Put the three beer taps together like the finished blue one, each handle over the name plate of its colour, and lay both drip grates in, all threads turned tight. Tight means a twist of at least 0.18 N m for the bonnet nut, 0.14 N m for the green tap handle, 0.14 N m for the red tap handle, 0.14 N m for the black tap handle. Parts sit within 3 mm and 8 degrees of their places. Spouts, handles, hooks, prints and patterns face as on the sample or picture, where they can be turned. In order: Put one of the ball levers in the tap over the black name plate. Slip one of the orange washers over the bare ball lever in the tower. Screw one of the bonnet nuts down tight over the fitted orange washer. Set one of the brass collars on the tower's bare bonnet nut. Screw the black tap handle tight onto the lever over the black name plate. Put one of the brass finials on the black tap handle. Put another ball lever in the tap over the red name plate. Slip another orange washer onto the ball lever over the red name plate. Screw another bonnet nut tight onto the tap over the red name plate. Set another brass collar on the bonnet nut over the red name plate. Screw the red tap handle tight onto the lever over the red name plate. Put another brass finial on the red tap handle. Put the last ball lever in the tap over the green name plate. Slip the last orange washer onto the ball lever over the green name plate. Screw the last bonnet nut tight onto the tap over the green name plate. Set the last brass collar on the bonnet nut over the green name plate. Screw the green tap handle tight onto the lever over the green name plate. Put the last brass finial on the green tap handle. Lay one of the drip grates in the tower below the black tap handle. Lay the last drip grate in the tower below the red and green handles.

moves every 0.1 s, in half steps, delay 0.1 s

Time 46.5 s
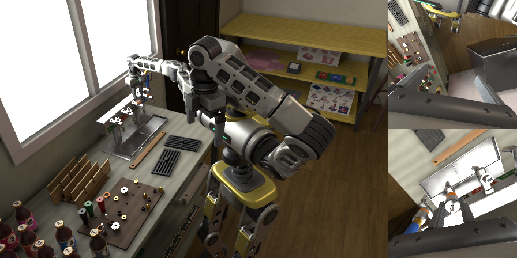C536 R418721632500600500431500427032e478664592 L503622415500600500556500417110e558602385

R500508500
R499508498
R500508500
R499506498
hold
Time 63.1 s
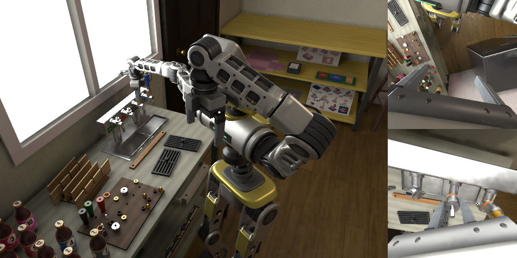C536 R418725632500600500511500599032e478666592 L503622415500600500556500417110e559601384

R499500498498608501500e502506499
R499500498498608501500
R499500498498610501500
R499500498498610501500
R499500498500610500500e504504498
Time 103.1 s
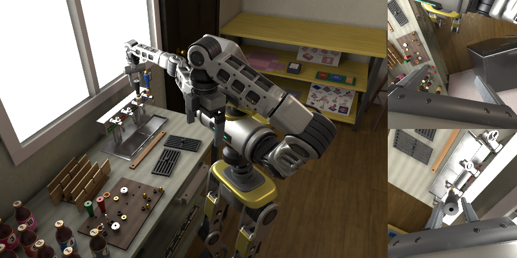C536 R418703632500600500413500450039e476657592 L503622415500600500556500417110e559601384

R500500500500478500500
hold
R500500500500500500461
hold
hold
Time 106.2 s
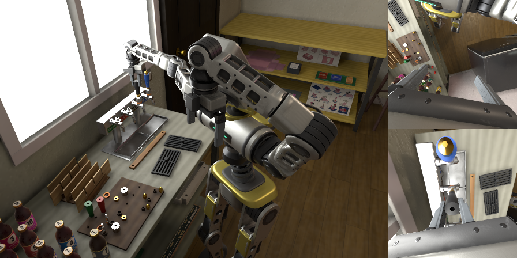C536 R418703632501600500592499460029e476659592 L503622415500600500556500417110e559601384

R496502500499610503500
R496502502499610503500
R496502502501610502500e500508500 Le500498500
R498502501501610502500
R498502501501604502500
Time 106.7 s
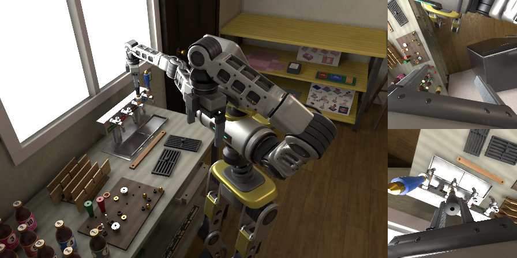C536 R418703632501600500512500401029e476660592 L503622415500600500556500417110e559601384

R498502501501572502500
R498502501500536500510
R498502501498514501500
hold
R501500502501500502500
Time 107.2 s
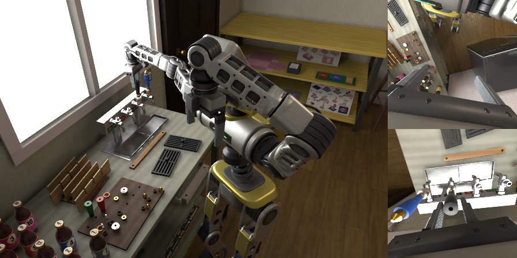C536 R417703632500600499467500406039e476660591 L503622415500600500556500417110e559601384

hold
hold
R500500500
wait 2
R500500500500454500500
R500500500500408500500e497502499 Le500498500
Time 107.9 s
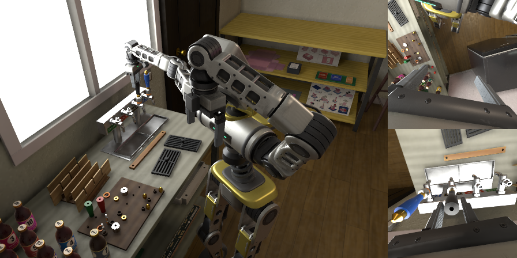C536 R418703632500600500467500406039e476660592 L503622415500600500556500417110e559601384

R500500500500390500500
R500500500500388500500
R500500500502388499500
R500500500500390500500e500500500
R500500500500390500500
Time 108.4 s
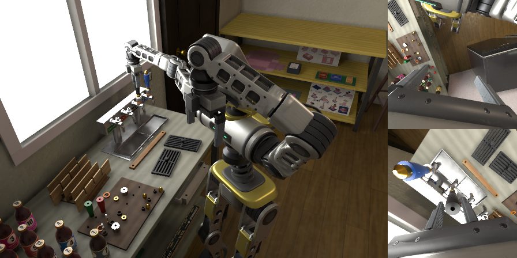C536 R418703632500600500559500419039e476659592 L503622415500600500556500417110e559601384

R500500500500388500500
R500500500500388500500
R500500500501390502500e501502502
R500500500501390502500
R500500500500388500500
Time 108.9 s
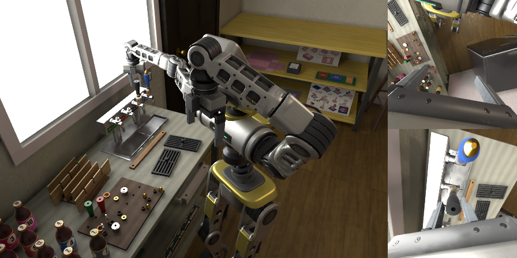C536 R418703632500600500598500521039e476659592 L503622415500600500556500417110e559602385

R500500500500388500500
R500500500500390500500e498500501
R500500500500390500500
R499500498500388500500
R500500500500388500500
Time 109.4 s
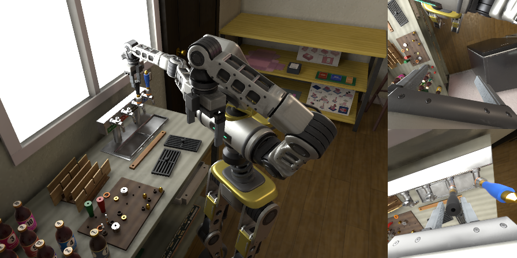C536 R418703632500600499541500591039e476658592 L503622415500600500556500417110e559601384

R501500502500388500500e502502499
R500500500501390502500
R500500500500390500500
R500500500500388500500
R500500500500388500500e498502501
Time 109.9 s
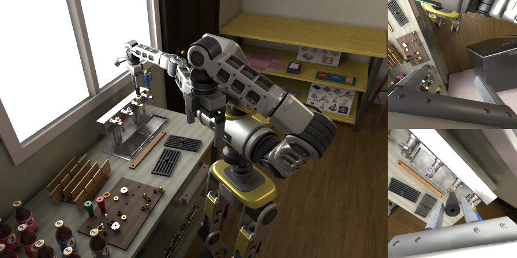C536 R418703632500600500441500581039e477657592 L503622415500600500556500417110e559601384

R500500500500390500500
R498500501500390500500
R500500500500388500500
R500500500500388500500e502504499
R500500500500390500500
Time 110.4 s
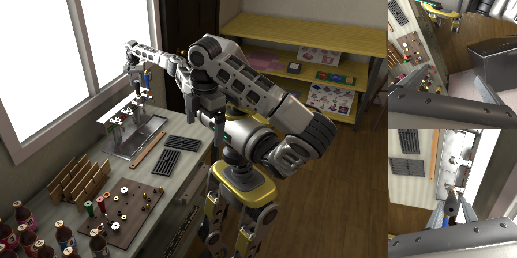C536 R418703632500600500402500479039e477657592 L503622415500600500556500417110e559601384

R500500500500396500500
R500500500500434500500
hold
hold
R500500500500500500461
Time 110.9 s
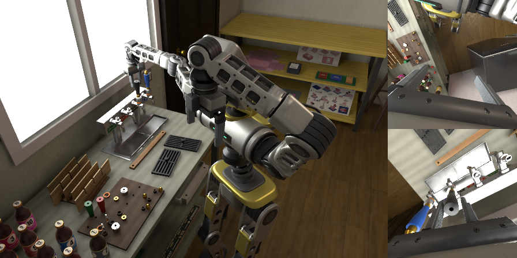C536 R418703632500600500431500427039e477657592 L503622415500600500556500417110e559601384

hold
hold
hold
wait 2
R500500500500546500500
R500500500500592500500e498504501
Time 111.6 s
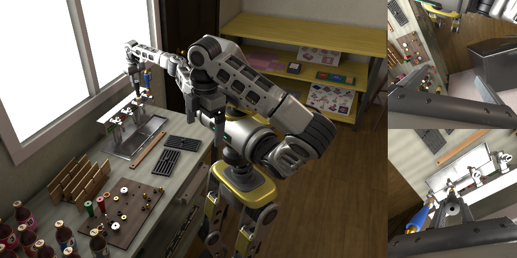C536 R418703632500600500431500427029e477657592 L503622415500600500556500417110e559601384

R500500500500608500500
R499500498498610501500
R499500498498610501500
R499500498500610500500e500506500
R499500498500610500500
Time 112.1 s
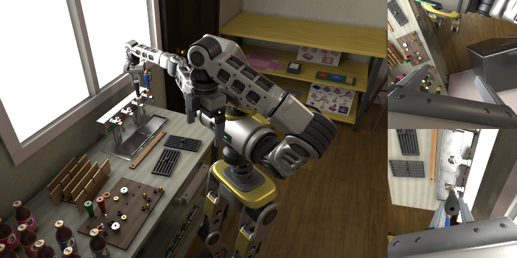C536 R418703632500600500401500514029e477657592 L503622415500600500556500417110e559601384

R497500499499610503500
R498500501499610503500
R498500501500610500500e499506498
R497500499500610500500
R499500498501610502500
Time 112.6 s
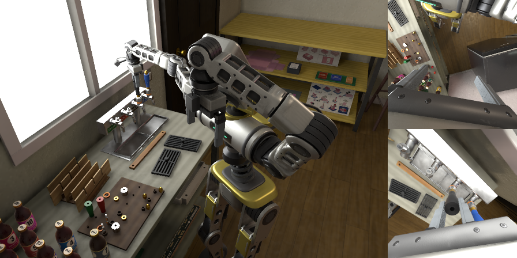C536 R418703632501600500462500592029e476658592 L503622415500600500556500417110e559601384

R500500500501610502500
R500500500498610501500e496508500
R498500501498610501500
R499500498500610500500
R499500498500610500500
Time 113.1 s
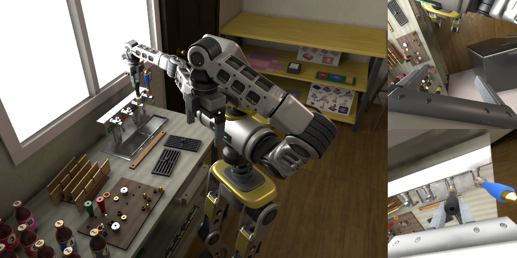C536 R418703632501600500568500574029e476659592 L503622415500600500556500417110e559601384

R499500498499610503500e500506500 Le500498500
R497500499499610503500
R497500499498610501500
R497500499498610501500
R497500499499610503500e501506502
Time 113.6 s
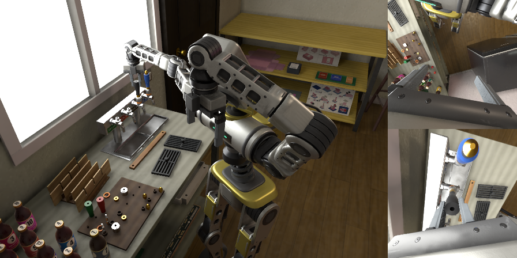C536 R418703632501600500599499489029e476659592 L503622415500600500556500417110e559601384

R497500499501610502500
R498500501501610502500
R498500501501610502500e500506500 Le500498500
R500500500499610503500
R500502500499610503500
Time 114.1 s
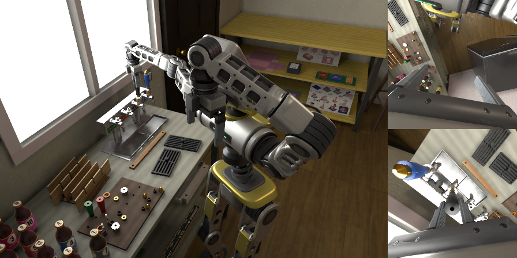C536 R418703632500600500532500405029e476660592 L503622415500600500556500417110e559601384

R500502500500604500500
R500500500500572500500
R500500500498536501510
R500500500498514501500
hold
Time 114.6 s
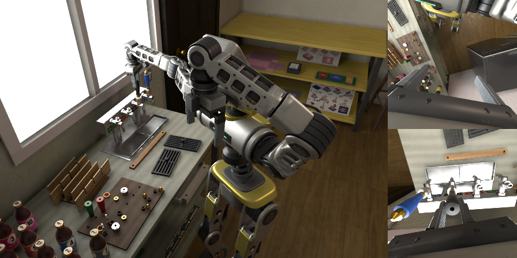C536 R418703632500600500468500405034e477660592 L503622415500600500556500417110e559601384

hold
hold
hold
R500500500500454500500e497506499 Le500498500
R500500500500408500500
R500502500500390500500
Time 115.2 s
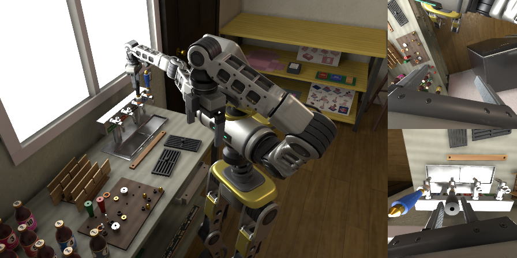C536 R418703632500600500490500401039e476661592 L503622415500600500556500417110e559601384

R500502500500388500500
R500500500500388500500e500500500
R500498500502390499500
R500500500501390502500
R500500500500388500500
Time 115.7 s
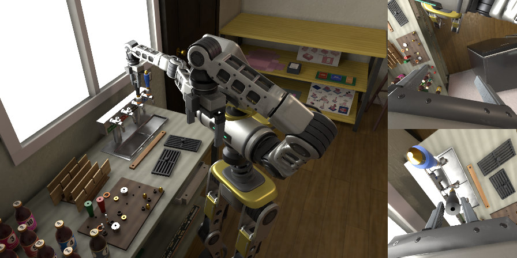C536 R418704632500600500581500441039e476660592 L503622415500600500556500417110e559601384

R500500500500388500500e498502501
R500500500500388500500
R500500500500390500500
R500500500500390500500
R500500500501388502500e499500503
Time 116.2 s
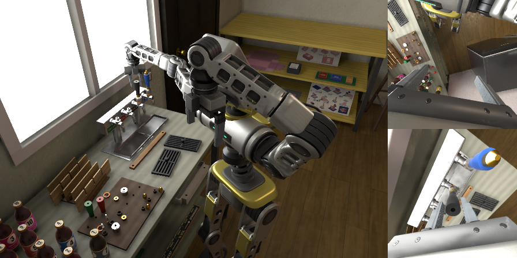C536 R418704632501600500592500540039e476659592 L503622415500600500556500417110e559601384

R500500500501388502500 Le497502497
R500500500500390500500e498500501
R500500500500390500500
R500500500500388500500
R500498500500388500500
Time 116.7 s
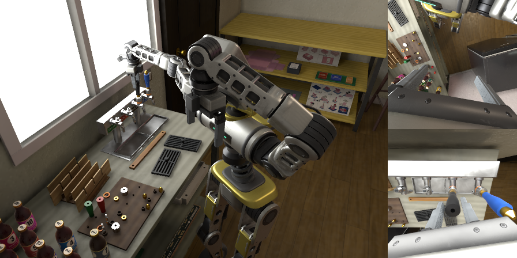C536 R418704632500600500511500599039e476658592 L503622415500600500556500417110e559601384

R500500500500390500500e500502500
R500500500500390500500
R498500501500388500500
R500500500500388500500
R500500500500388500500e500502500
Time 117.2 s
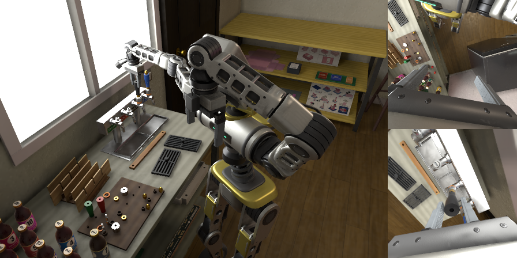C536 R418704632500600500413500550039e477657592 L503622415500600500556500417110e559601384

R500500500500390500500
R500500500500390500500
R500500500500388500500
R500500500500388500500e498502501
R500500500500398500500
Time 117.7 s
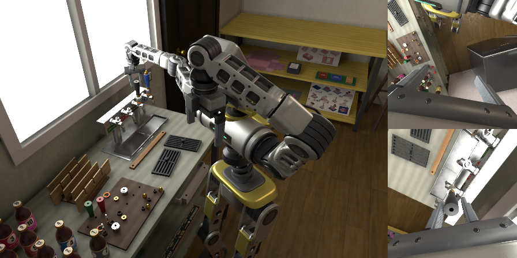C536 R418703632500600500409500459039e477657592 L503622415500600500556500417110e558602384

R500502500500436500500
R501500502500476500500
R500500500
R500500500500500500461
hold
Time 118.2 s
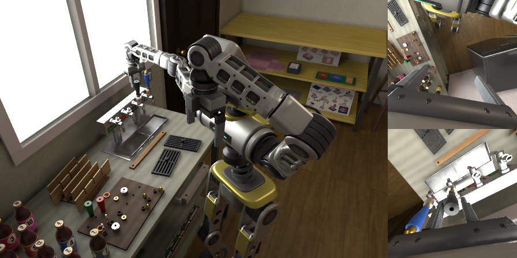C536 R417704632500600500431500427036e477657592 L503622415500600500556500417110e558601384

hold
hold
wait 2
R499500498500548500500
R499500498500594500500
R500500500500610500500e500506500
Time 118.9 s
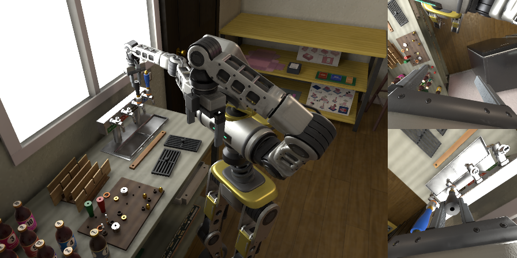C536 R418704632500600501416500446028e477657592 L503622415500600500556500417110e558601384

R500500500498610501500
R499500498498610501500
R499500498498612501500
R499500498498612501500e502506499
R499500498498610501500
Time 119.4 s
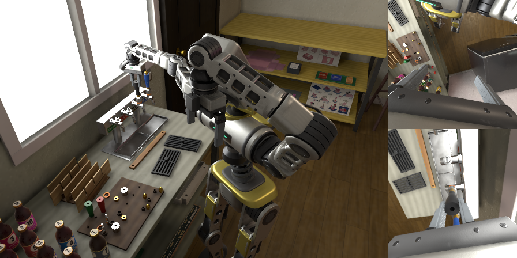C536 R418704632501600500411500546028e477657592 L503622415500600500556500417110e559601384

R497500499500610500500
R497500499500612500500
R497500499501612502500e504508500
R499500498501612502500
R497500499499612503500
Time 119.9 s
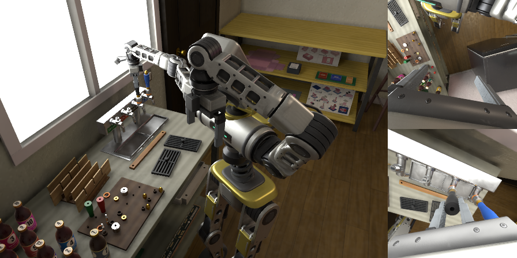C536 R418704632501600500495500600028e476658592 L503622415500600500556500417110e559601384

R498500501499610503500
R497500499499610503500e501508502
R497500499501612502500
R497500499500612500500
R497500499499610503500
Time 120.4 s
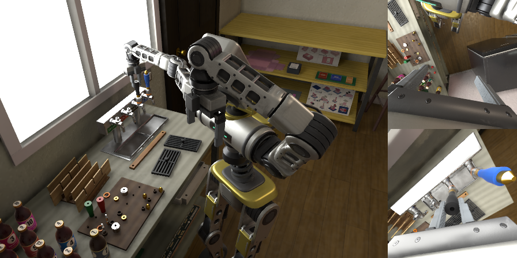C536 R418704632501600500584499554028e476659592 L503622415500600500556500417110e559601384

R497500499499610503500e503506501
R497500499499612503500
R497500499499612503500
R497500499499612503500e501504502
R498500501499610503500
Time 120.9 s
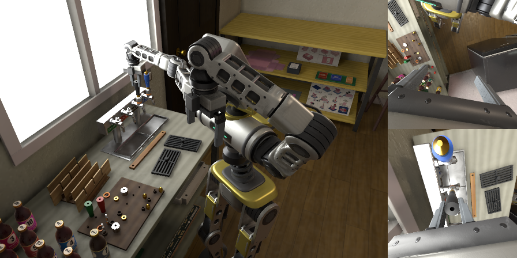C536 R418704632501600500589499455028e476659592 L503622415500600500556500417110e559601384

R498500501501610502500
R498500501501612502500e500508500 Le499500498
R498500501500610500500
R500500500500466500500
hold
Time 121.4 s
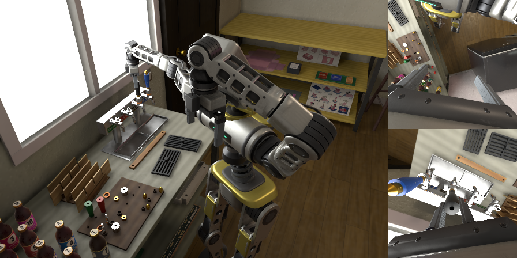C536 R417704632500600500533500406029e476660592 L503622415500600500556500417110e558601384

hold
hold
hold
R503500501501546497500
R503500501499590498500
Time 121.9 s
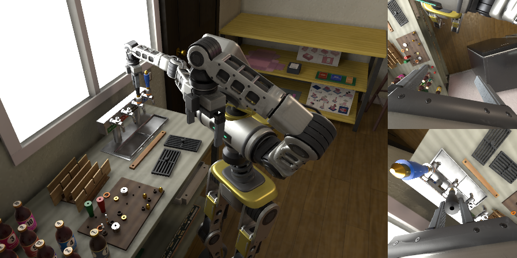C536 R417704632500600500547500412029e476660592 L503622415500600500556500417110e558601384

R502500499499606498500
R502500499499602498500
R499500498500570500500
R499500498498532501515
R499500498498510501500
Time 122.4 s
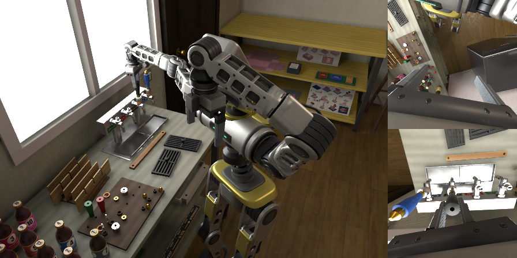C536 R418704632501600500471500404029e476659592 L503622415500600500556500417110e558601384

hold
hold
R500498500
R500484500
R500466500e490496497
R500446500e483492494
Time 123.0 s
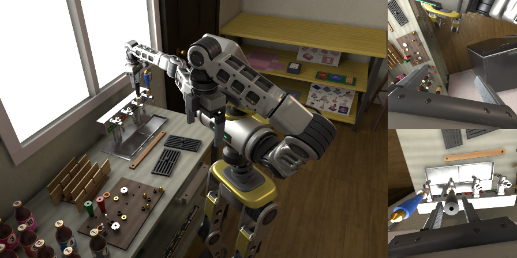C536 R418702632500600499468499405044e476659592 L503622415500600500556500417110e558601384

R501436497
R505446487502494499500
R509464475502486499500
R513490453500470500500e547500515
R520516432500454500500e575500519
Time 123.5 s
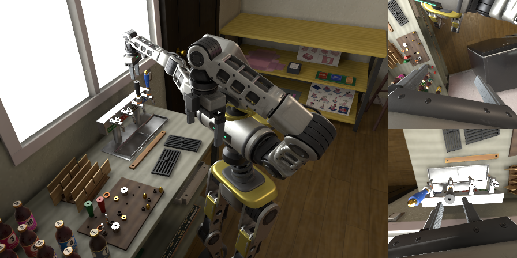C536 R419688628500600500476500403044e479656592 L503622415500600500556500417110e558601384

R527538418500442500500e583490518
R528552409497436499490e575480510
R529558406497434499500
R528558404497434499500
R528556404498432501500
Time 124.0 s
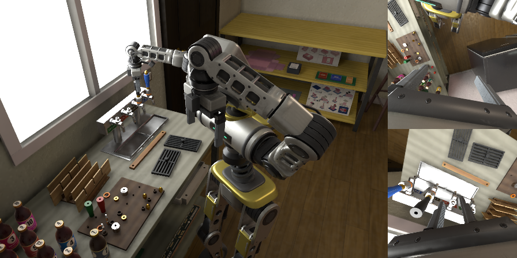C536 R425699607501600501526501403034e495654595 L503622415500600500556500417110e558602384

R529556406500432500500
R529556406500432500500e526512500
R527554407497432499500e518516501
R528554409497434499500e509512501
R527556407500434500500e498506501
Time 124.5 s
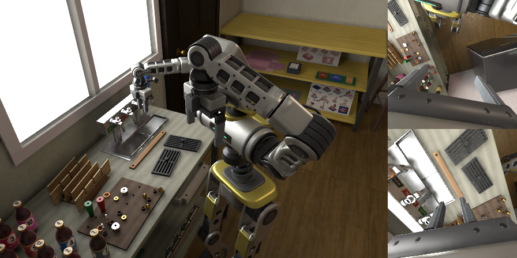C536 R434715579500600501582500443034e504657595 L503622415500600500556500417110e558601384

R527556407500434500500e487506501
R525554408498434501500e477502501
R526554410500434500500e463500500
R528554409500434500500e450500499
R528554409499434498500e436506496
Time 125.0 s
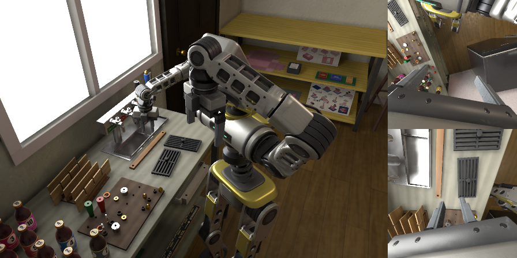C536 R440729557500600501600500497034e498658596 L503622415500600500556500417110e558601384

R528552409498434501500
R528554409498434501500
R527554407500434500500
R527554407500434500500
R528554409500434500500
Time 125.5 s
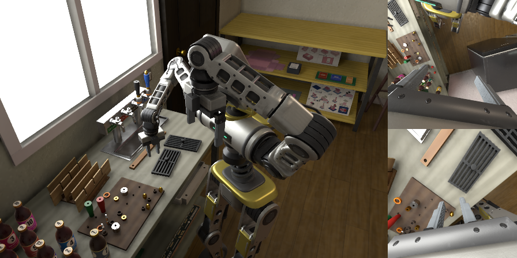C536 R448744531499600501582500557034e474659591 L503622415500600500556500417110e558601384

R527554413500436500500
R525554419500440500500
R520552432499448498500
R514548449497456499500e440526427
R509538470498472501500
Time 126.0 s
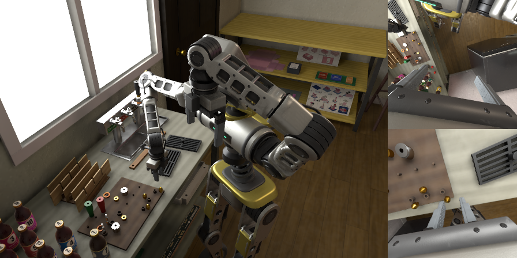C536 R455759509499600501538499593034e444668570 L503622415500600500556500417110e558601384

R505526485498488501500
R502516495
R499506498500500500500
hold
R500498500
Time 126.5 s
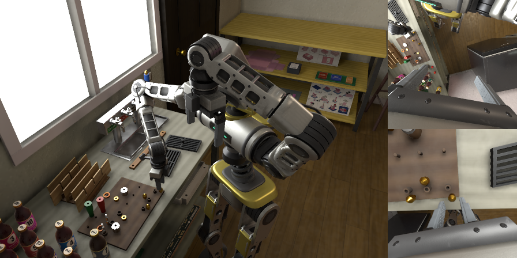C536 R456766504499600500525500597034e439671562 L503622415500600500556500417110e558601384

R500500500
R498506501
R496514502
R498522501
R500530500
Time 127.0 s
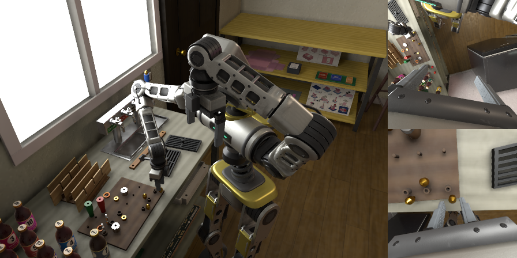C536 R456768505499600500525500597034e439672562 L503622415500600500556500417110e558601384

R500526500
R500518500
R500510500e503510501
R500506500e504508505
Re506508504
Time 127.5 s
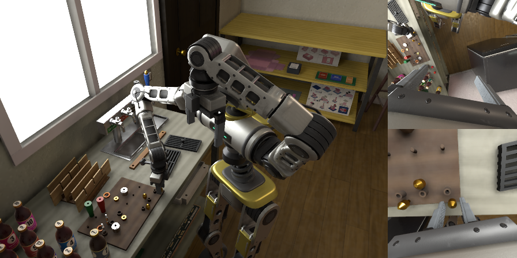C536 R456773504499600500525500597034e438676560 L503622415500600500556500417110e558601384

hold
hold
R500500500500500500466
hold
hold
